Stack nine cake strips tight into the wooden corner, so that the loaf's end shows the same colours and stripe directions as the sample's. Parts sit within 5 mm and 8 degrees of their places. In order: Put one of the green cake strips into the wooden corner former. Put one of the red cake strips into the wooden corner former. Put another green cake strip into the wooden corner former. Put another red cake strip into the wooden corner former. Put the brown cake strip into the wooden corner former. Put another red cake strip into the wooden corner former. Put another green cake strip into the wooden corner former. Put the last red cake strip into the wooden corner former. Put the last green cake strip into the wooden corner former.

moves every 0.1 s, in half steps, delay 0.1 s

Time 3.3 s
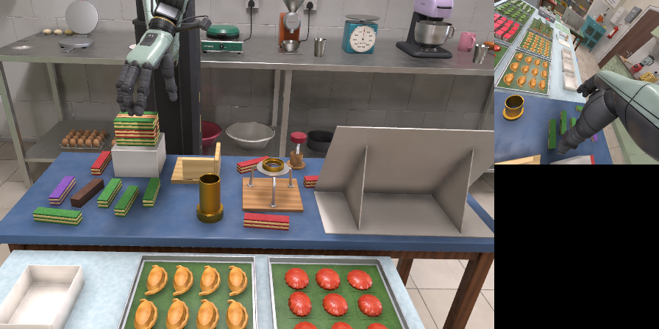C528 R450582484502600494455496411115t519487648i527625649m505626650r484626645e435575583

hold
Rm500498500
Ri497500500m500477498r500488501
Ri495500500m501448482r500451492
Ri494500499m502437455r502431465
Ri495500499m502457451r503444438
Rm502483467r504476447
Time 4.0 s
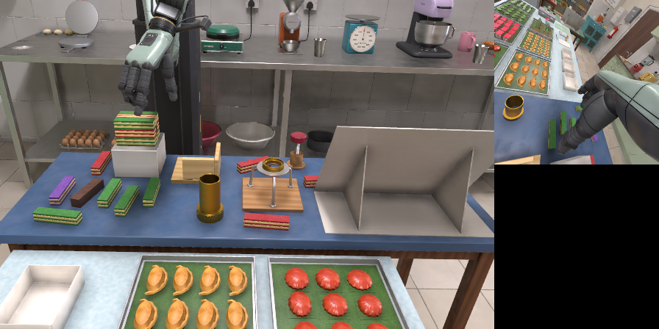C528 R450582484502600494455496411085t519487647i521622650m506561616r484560621e435575583

hold
Rm500498492r500499493
Rm500499494r500500498
R496508497498498500500m500500496
R489518494494496499500
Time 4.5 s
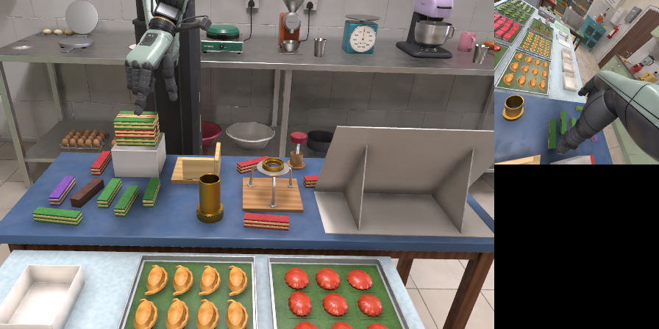C528 R450582484502600494455495411080t520487647i520620650m508552590r487548580e435576583

R483528495486494497500
R481530494478494496500
R478530498473494495500
R475528501469494492500
R475528503467492491500
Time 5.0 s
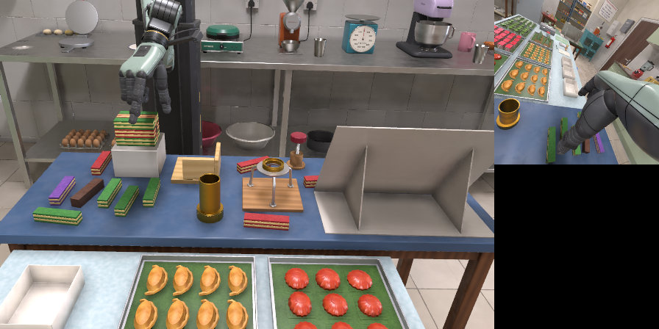C528 R445589481506597477460481411080t520487647i520620650m508552589r487549580e427584597

R473530505467492491500
R465540503473490493500
R455552501479486494500
R449562498485484493500
R447566500493484493500
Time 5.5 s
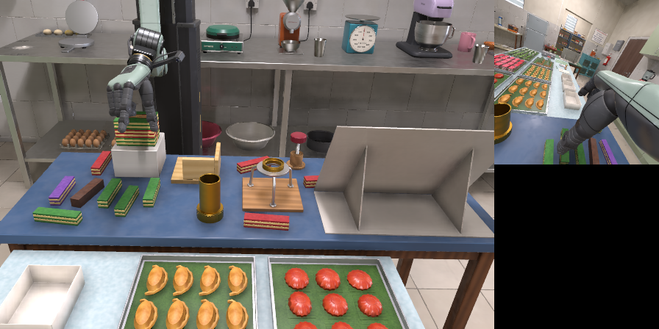C528 R436600481517588456467463413080t520487647i519620650m508552589r487549580e419591615

R447562500502484492500
R449554498508484491500
R450550494516482491500
R453552493524482492500
R456548493528482493500
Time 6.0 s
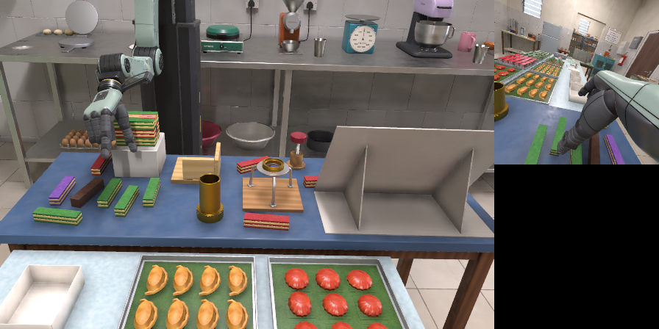C528 R422616481530589466479472406080t520487647i519620650m508552589r487549580e413590612

R460542494529482496500
R466534497527484495500
R473530501524488494500
R481526502517490497500
R489526504511492498500
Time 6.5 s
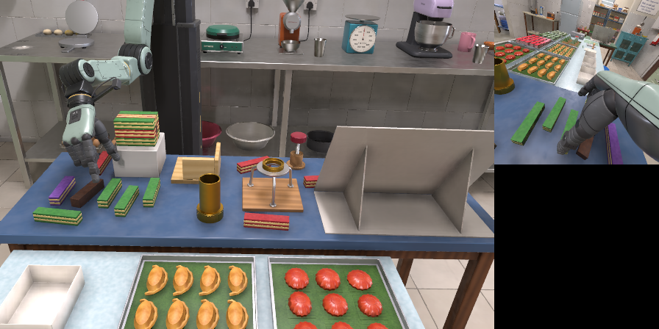C528 R413627481539592494493496400080t520487647i519620650m508552589r487549580e407585598

R495520503506496499500
hold
R500500500
R500500500
hold
R502514500
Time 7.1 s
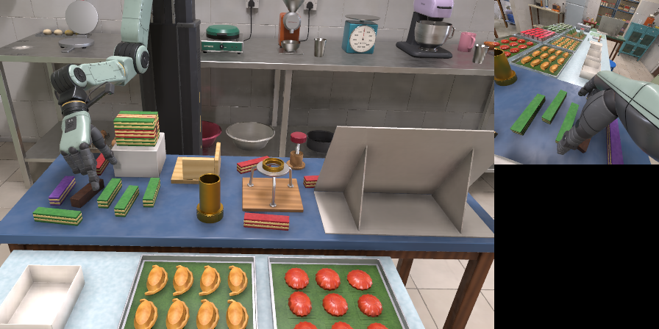C528 R413630482539592498496500400080t520487647i519620650m508552589r487549580e406584597

R504534501500502500500
R506544501
R506542501
R504536501
R502526500
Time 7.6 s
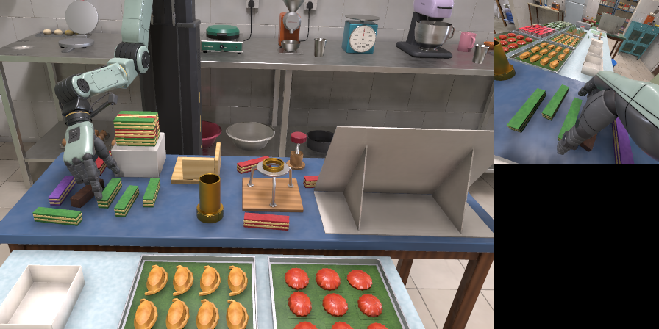C528 R414640482539592498495500400080t520487647i519620650m508552589r487549580e407585597

R502514500
R500506500i500506498
Ri500507498
hold
Ri500501500
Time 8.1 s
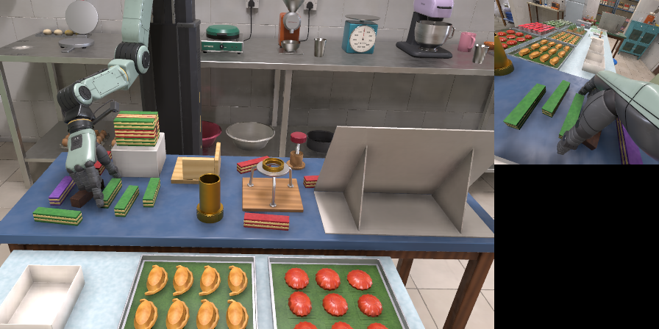C528 R414643482539592498495500400083t520487647i519625648m508552589r487549580e407585597

Rt500503501i500494502
Rt500507501i500490502
Rt500510501i500489501
Rt500505501i500496501
Rt500507502i500496502m500500499r500500499
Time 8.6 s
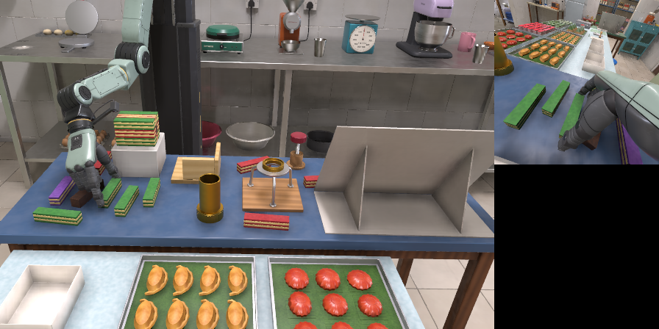C528 R414643482539592498495500400074t520492648i519618649m508552589r487549580e407585597

Rt500513503i500489503m500500496r500500496
Rt501516503i501483503
Rm500500496r500500496
Rt500516503m500500496r500500497
R502498500m500500496r500500497
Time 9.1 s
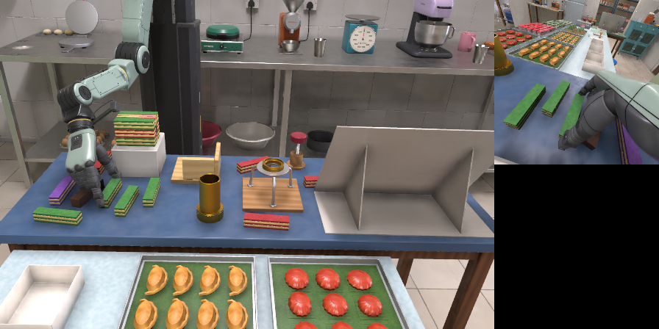C528 R414643482539592498495500400074t520492649i520617651m508553584r487549575e407585597

R502494500i500486503m500500496r500500497
R500488500m500500496r500501497
R502476498m500500496r500501497
R507464497496502501500
R522454494489504502500t501516503m500501498r500501497
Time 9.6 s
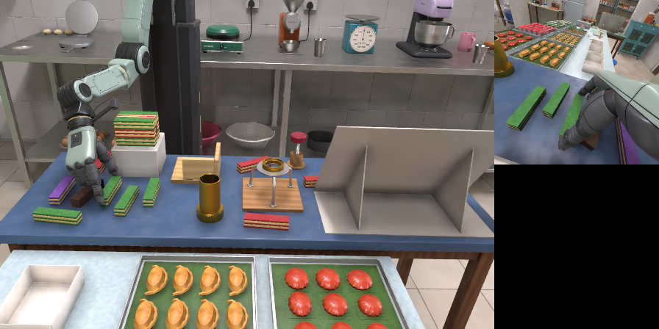C528 R414639481539592497495499400074t519492649i520618651m508553578r487550570e407585598

R542446492483504503500
R560440494477506504500
R576438499473508501500
R586440511473508501500
R587444523475506501500
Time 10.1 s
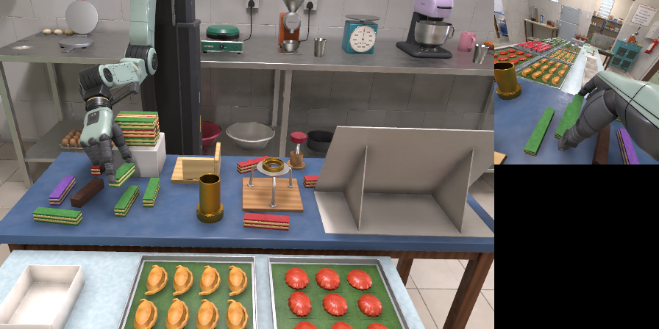C528 R427625479536591480490482402075t520492649i519617651m508554576r487551567e413588606

R587452536480506500500
R586462548486504499500
R582472561490502498500
R574482570
R568494577500496498500
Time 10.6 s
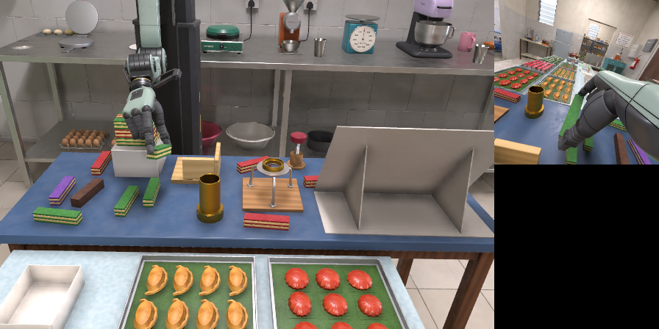C528 R452612492534586462485466407075t520492649i519617651m508554576r487551567e418593626

R561504581503492496500
R555518584511488494500
R549530581522486494500
R543538570529486498500
R535542558535486501500
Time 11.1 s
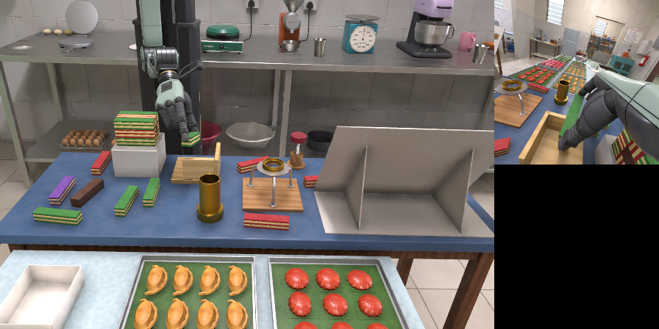C528 R468616515539588474491476403075t520491649i519617651m508554576r487551567e416594638

R530548543535486501500
R529554530528488501500
R521550516518492502500
R515542507510496500500
R508528502
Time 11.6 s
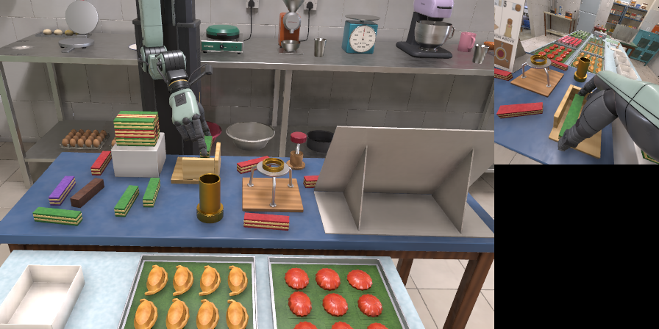C528 R476629525539592499501499400075t520491649i519617651m508554576r487551567e417593634

hold
R500500500
hold
hold
R502510498
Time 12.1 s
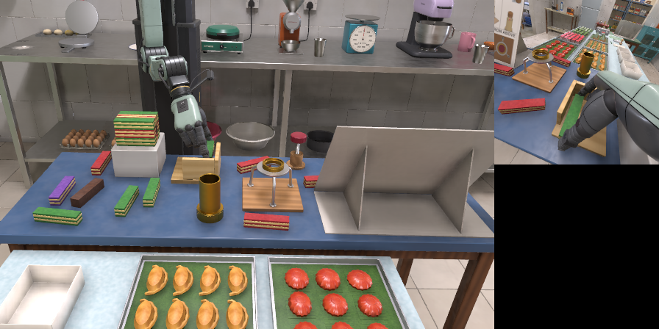C528 R476632525539592500501500400075t520491649i519617651m508554576r487551567e417593634

R504528499500498500500
R506534499
R508528500
R510516500
R508508500
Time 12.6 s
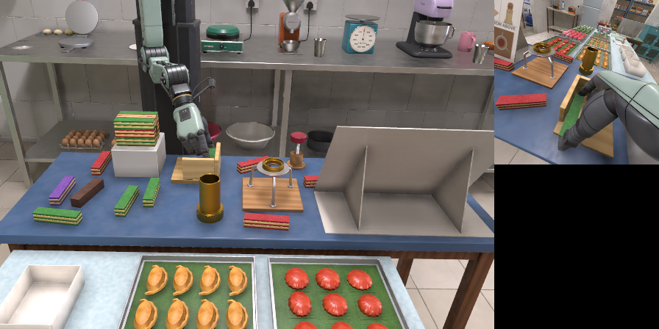C528 R478639525539592501502500400075t520491649i519617651m508554576r487551567e417593634

R506502499
R502502500
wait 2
R502502500t500512503i500491502r500501500
Rt500504501i500497501r500501500
Rt501500500i500501500r500499500
Rt500499500r500499500
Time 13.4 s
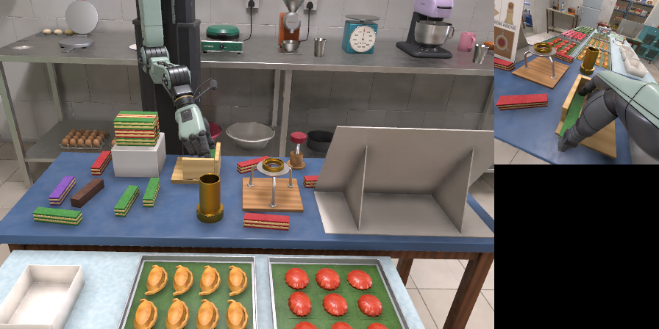C528 R479639525539592500502500400076t519491649i519618651m508554576r487551567e417593634

Ri500501500
hold
Rt500498500i500501500
Ri500502499
hold
Rm500500502r500500502
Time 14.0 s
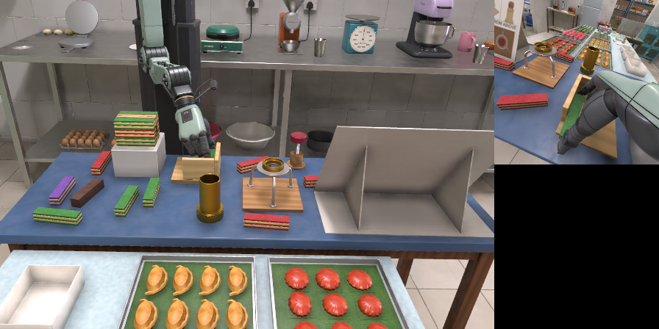C528 R479639525539592501502500400081t519487647i519621650m508554576r487550567e417593634

Ri501502499m500499507r500499506
Ri501503499m500500507r500498509
Rm500500507r500498507
R500496502490500500500i500501500m500500506r500499505
R499490506475500501500m500499505r500500503
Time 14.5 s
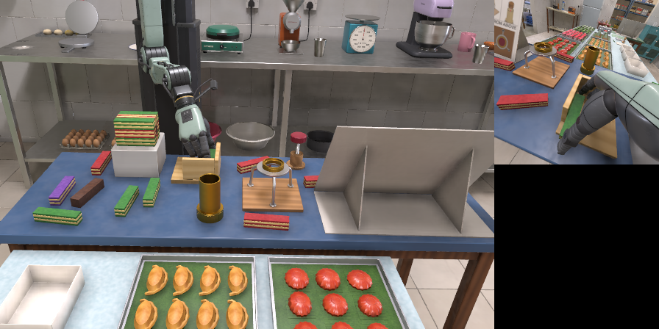C528 R479639525539592500502499400082t520487647i520624648m508553585r487548577e417594635

R498488510465500499500i500501500
R496488509462500499500
R497486504462500499500
R500484498464500499500
R502486490467500500500
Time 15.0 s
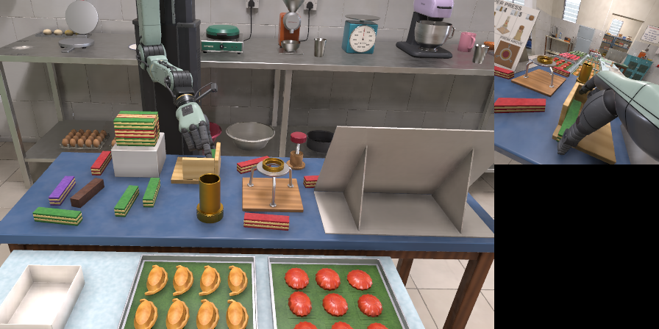C528 R478635525539587470502467406083t519487647i520625648m508552589r487548579e411593647

R503490484476500499500
R504494480488500500500
R502498480t500498500
R499500484t500500501
R500500490
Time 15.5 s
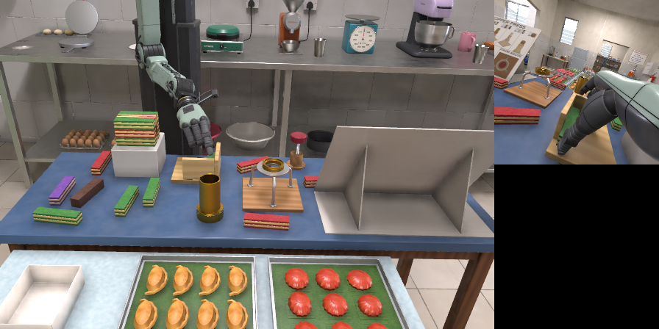C528 R479633520540582458502454411083t520486647i520625648m508552589r487548579e412593645

R501500496498500500500
hold
hold
Rt500502501
hold
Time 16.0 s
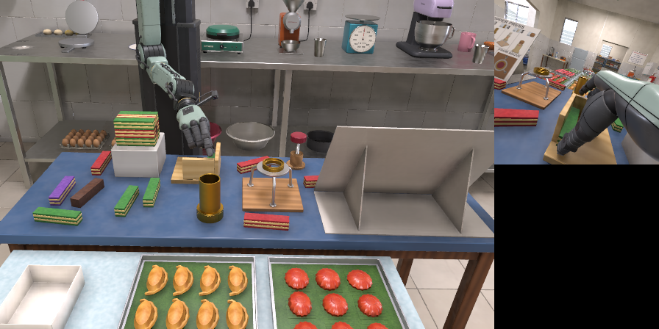C528 R479633519540581457502453412084t519486647i520625648m508552589r487548579e412593645

hold
hold
R500500498
Rt500503500
Rt500503501
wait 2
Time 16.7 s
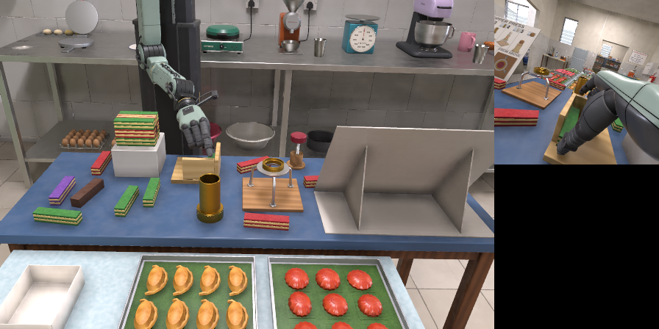C528 R479633519540581458502453412084t520486647i520625648m508552589r487548579e412593645

Rt500504501
hold
hold
hold
Rt500504501
hold
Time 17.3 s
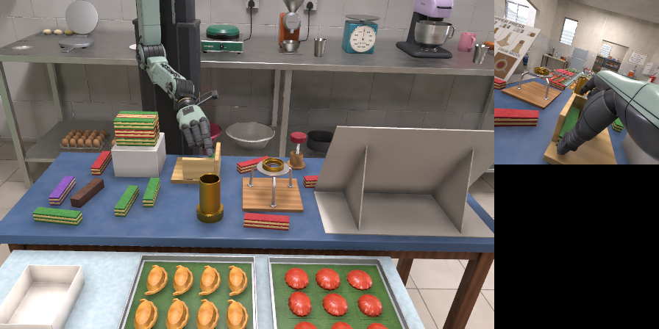C528 R479633519540581458502453412083t520486647i520625648m508552589r487548579e412593645

hold
hold
hold
Rt500505500
hold
Rt500505501
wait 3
Rt499505501
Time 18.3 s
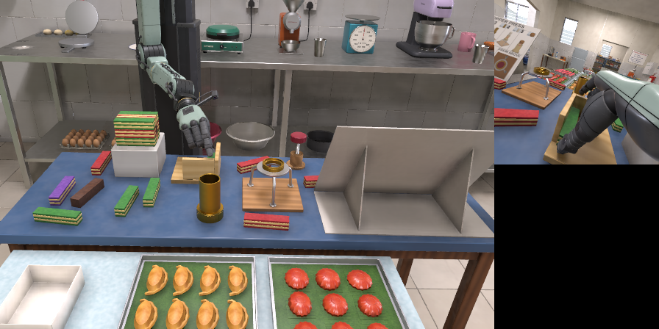C528 R479633519540581458502453412083t520487647i520625648m508552589r487548579e412593645

hold
Rt499506501
Rt499506501
Rt499507502
hold
Rt499507502
hold
Rt499506501
hold
hold
Rt500507502
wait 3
Rt499506501
hold
hold
Rt499505501
